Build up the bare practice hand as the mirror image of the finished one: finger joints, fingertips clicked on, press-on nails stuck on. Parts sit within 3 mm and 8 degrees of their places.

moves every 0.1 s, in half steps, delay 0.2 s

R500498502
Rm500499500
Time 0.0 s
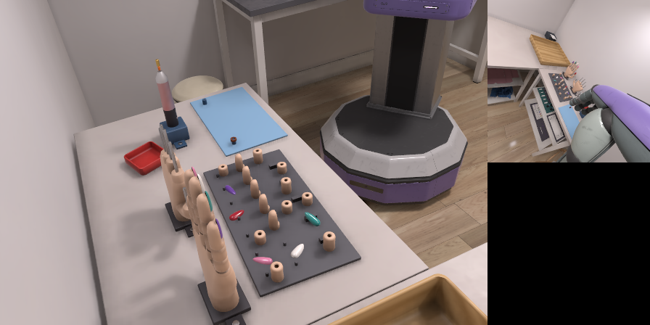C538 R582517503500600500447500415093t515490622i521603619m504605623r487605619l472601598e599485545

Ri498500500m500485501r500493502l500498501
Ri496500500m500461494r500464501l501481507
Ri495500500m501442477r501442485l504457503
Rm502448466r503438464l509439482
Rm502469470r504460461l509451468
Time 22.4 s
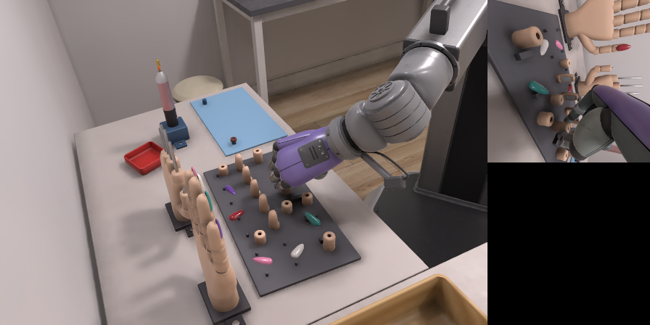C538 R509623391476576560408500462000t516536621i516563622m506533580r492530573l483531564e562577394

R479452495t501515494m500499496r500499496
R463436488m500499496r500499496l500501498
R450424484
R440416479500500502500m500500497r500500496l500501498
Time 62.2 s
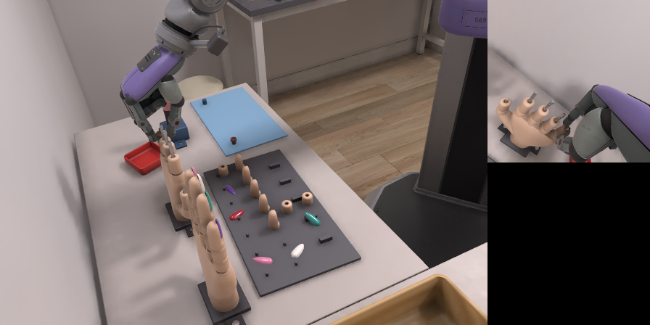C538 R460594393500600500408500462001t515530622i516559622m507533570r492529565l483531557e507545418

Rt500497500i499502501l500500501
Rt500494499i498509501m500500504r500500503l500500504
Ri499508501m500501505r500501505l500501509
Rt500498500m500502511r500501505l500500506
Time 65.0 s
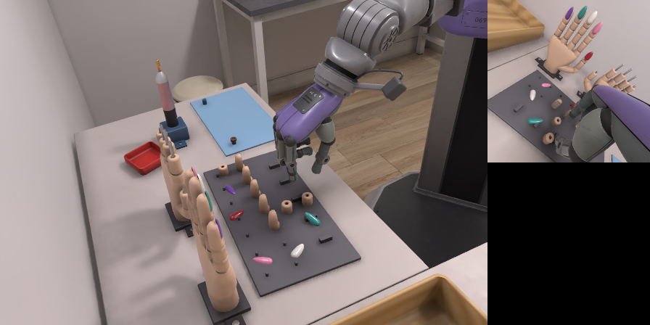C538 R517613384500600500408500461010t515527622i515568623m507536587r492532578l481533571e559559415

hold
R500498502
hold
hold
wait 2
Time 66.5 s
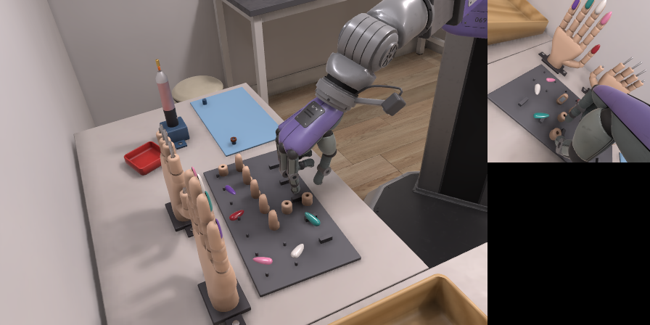C538 R517619384500600500408500461010t515527622i515568623m507536587r492532578l481533571e559565415

R500522502t500504501i500498500r499500500
R500512502i501496500l500500501
R500506502t500504500i501494499
Rt500505499i501495499
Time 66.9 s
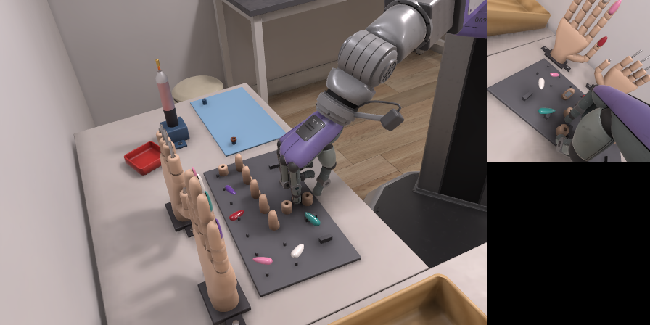C538 R517624384500600500408500462008t515529622i515568623m507536586r492531578l482533570e559569415

Rt499505500
Rt500502499i499503500
Rt501506498i500497500m500499498r500499497l501500498
Rt501511495i501490498m500498496r501499496l502499496
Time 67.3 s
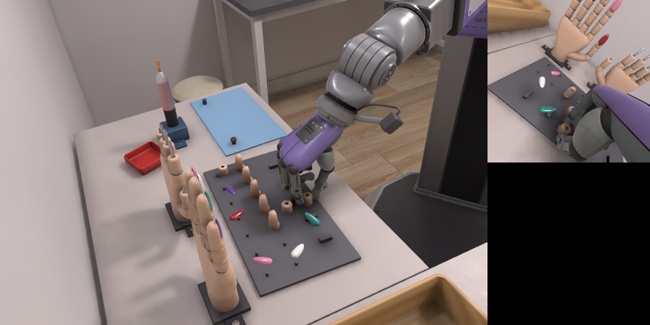C538 R517625384500600500408500462002t515533622i516563622m507536586r491531578l481532571e559570415

R498490502t501512496i502486497m500498496r501499496
R494476501i502486497m500498496r500499496l502499496
R479456503t501512496i502486496m500498496r500499496l502499496
R461438504t501514495i502485496m500499496r500499496
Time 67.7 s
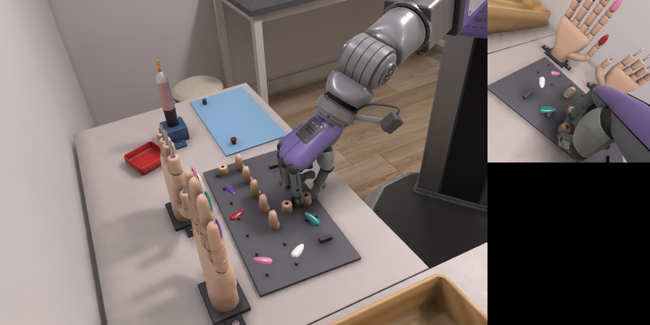C538 R517625384500600500408500462000t515536621i516563622m507535583r492531575l482532567e559570415

R441424505m500499496r500499496l501499496
R426418507t502515495m500499496r500499496l501499496
R416416508m500499496r500499496
R412414507m500499496r500499496l500500498
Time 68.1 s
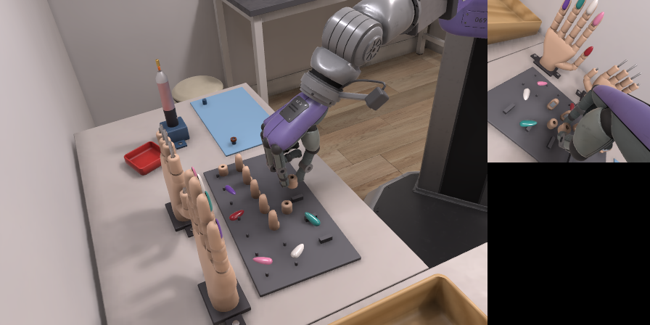C538 R509613384500600500408500462000t515535621i516562622m507533578r492529572l484530563e553560415

R412416507502498502500m500499496r500499496
R412420509
R407424510m500500497r500500497l500501499
R408428508
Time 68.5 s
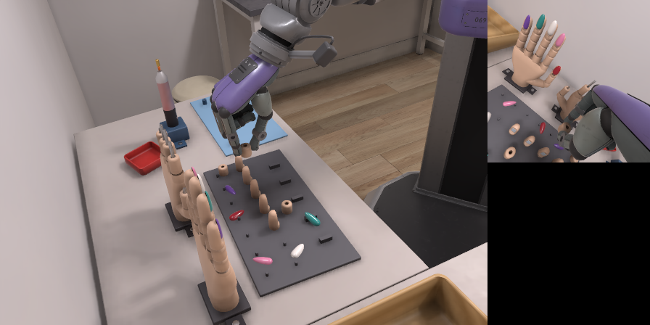C538 R492596385500600500408500461000t515535622i516562622m507532574r492528568l483530559e537547414

R412434509
R422446507m500501498r500501497l501501499
R439466505
R459488504
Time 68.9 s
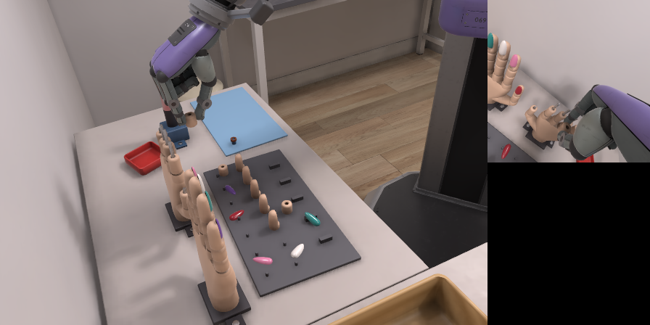C538 R473582387500600501408500461000t515535622i516562622m507532571r492528566l483531557e519534414

R477500505
hold
hold
hold
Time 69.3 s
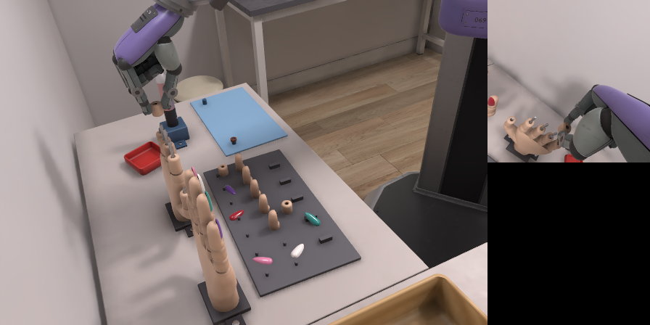C538 R463578388500600501408500461000t515535622i516562622m507533570r492529564l483531556e509531414

hold
hold
R502500500
R504498501
hold
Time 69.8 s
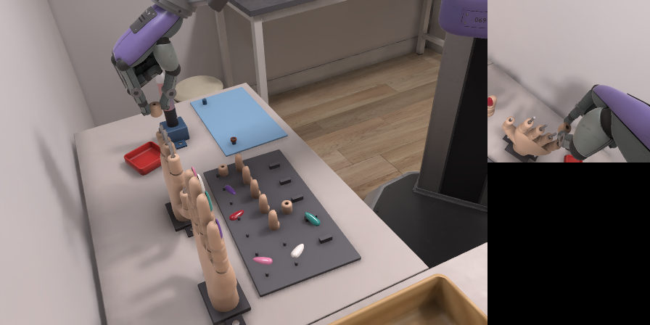C538 R463578388500600501408500461000t515535622i516562622m507533570r492529564l483531556e509531414

hold
hold
R502510502
R502520502498500500500
R502524500
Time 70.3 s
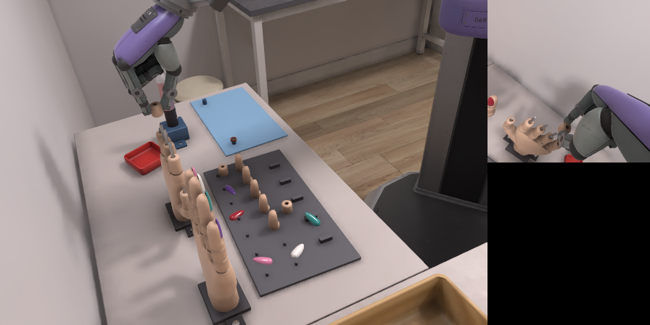C538 R464578388500600501408500461000t515535622i516562622m507533570r492529564l483531556e510531414

R502524500
R502528500
R502532502
R502526502
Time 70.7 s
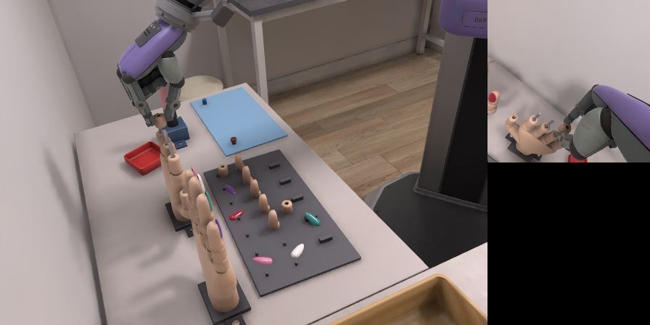C538 R464584387500600500408500461000t515535622i516562622m507533570r492529564l483531556e510535414

R502518500t502510497i502488497
R502510500t501504499i501496499r500500499
Rt500499500i500501500r500500501
Rr499500500
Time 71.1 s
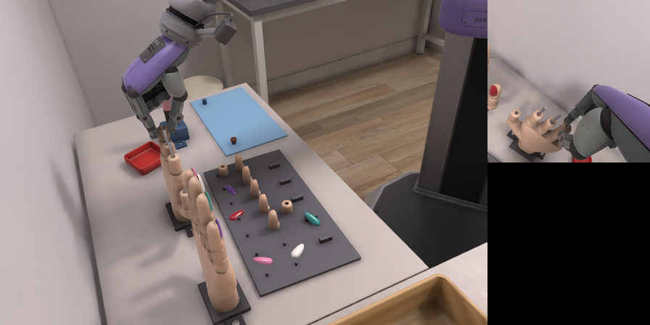C538 R464589388500600500408500461000t515535622i516562622m507533570r492529564l483531556e510540414

Rt500499500r500500499
Ri499501500r500500499
Rt500497500i499503501
Rt501493500i500505501m500500504r500500503l500499504
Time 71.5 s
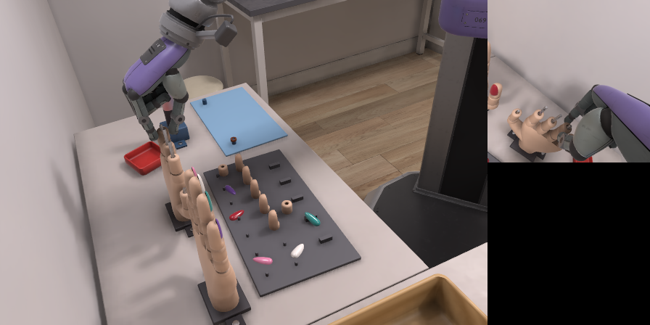C538 R464589388500600500408500461000t514534622i516564622m507533570r492529564l484531556e510540414

Rt501494500m500501505r499499505l499500505
Ri500501500m500502511r499501509l499500509
Rm500501506l499500506
Rm500500508l500500506
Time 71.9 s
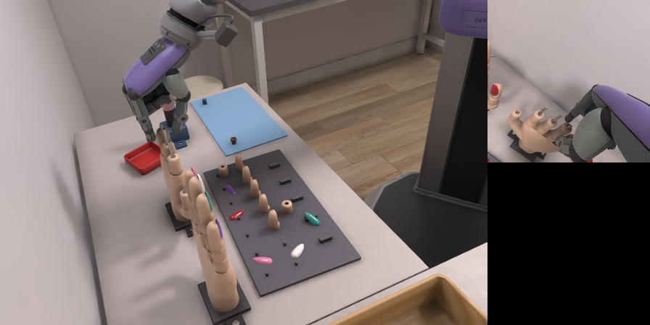C538 R464589387500600500408500461008t515528622i515569623m507533574r492528568l483531560e510540414

Rm499502507r500501503l500500505
Rm499502507r500501503l500501502
Rm500501503l500501502
Rm500501502r500501502l500501502
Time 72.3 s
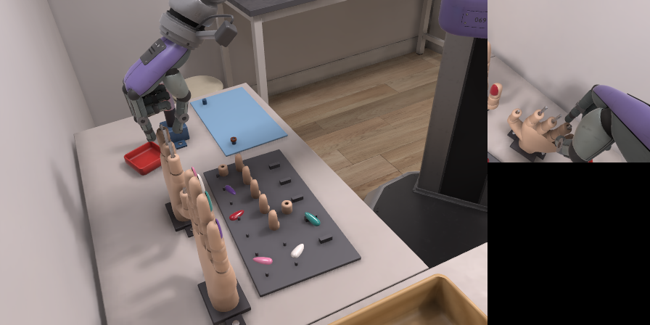C538 R464589388500600500408500461009t515527622i515568623m506535584r492530575l482531567e510540414

Rl500501503
hold
R502490500
R504476501
R514462498
R533454495
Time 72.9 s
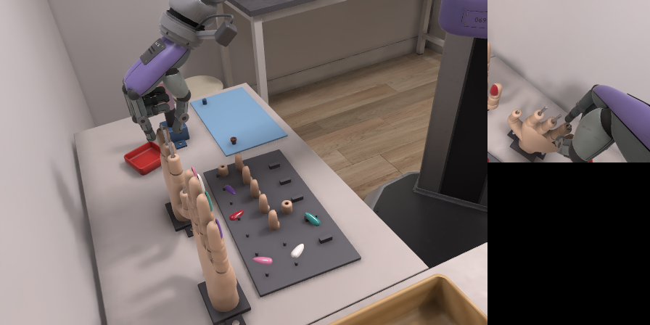C538 R464589387500600500408500461010t515527622i515568623m506536587r492531578l482532570e510540414

R554460492
R574480489
R587508485
R595534484
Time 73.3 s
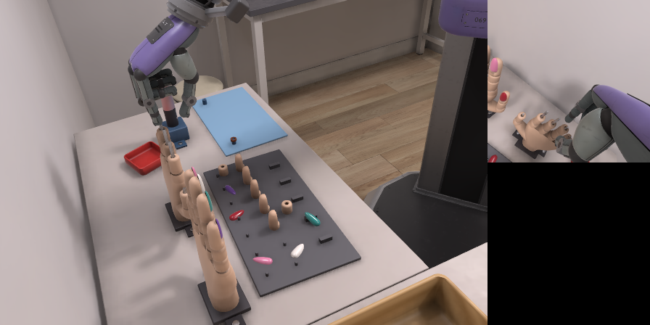C538 R470581386500600500408500461010t515527622i515568623m506536587r492531578l482532570e516534414

R593556486
R587572487
R577582485
R569588488
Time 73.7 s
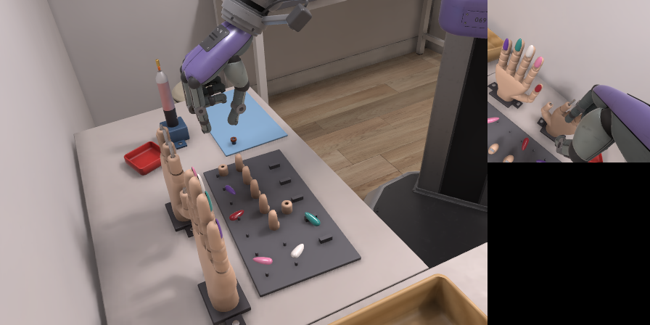C538 R488587383499600500408499461010t515527622i515568623m506536587r492531578l482532570e533539412

R560588491
R550584491
R535570495
R521550497
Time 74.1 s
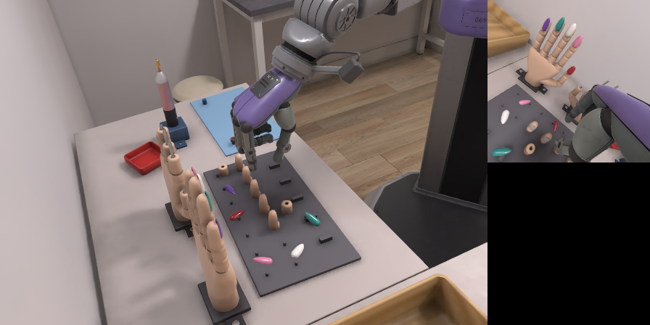C538 R503605381499600500408499461010t515527622i515568623m506536587r492531578l482532570e546554411

R512530500
hold
hold
hold
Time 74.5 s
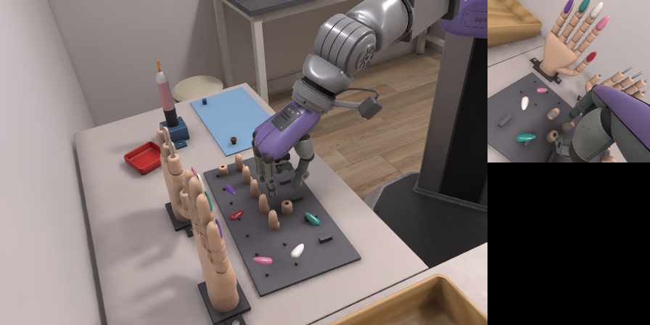C538 R508616380500600500408499461010t515527622i515568623m506536587r492531578l482532570e551563410

hold
R500500502
R498500502
hold
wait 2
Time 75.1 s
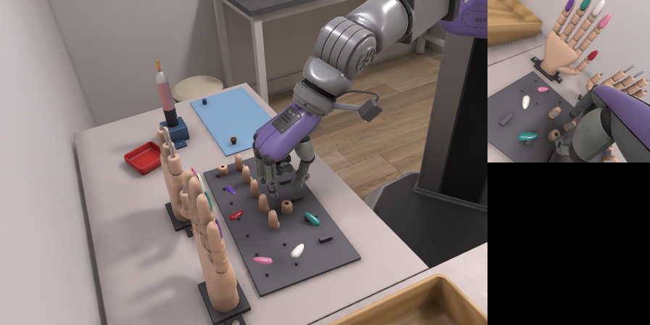C538 R508617380500600500408500461010t515527622i515568623m506536587r492531578l482532570e551563410

R502506502500502500500
R504518503500502498500t500502500
R504528503i500499500
R502532502t501507498i501494499m500499498r500499498l501500499
R500528502t500502500i500498500m500501500r499500500l500500501
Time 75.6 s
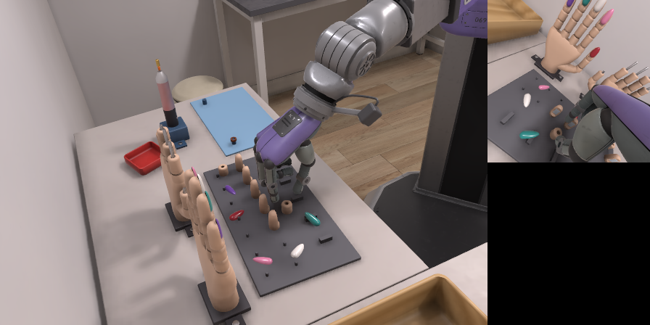C538 R508619380501600500408501462009t515528622i515568623m506536587r492531578l482532570e551565410

R500522502t499504501i500497500m500501500
R500512500t499502501m500501501
R500504500t499504500i500497499
Rt500505499i501496499
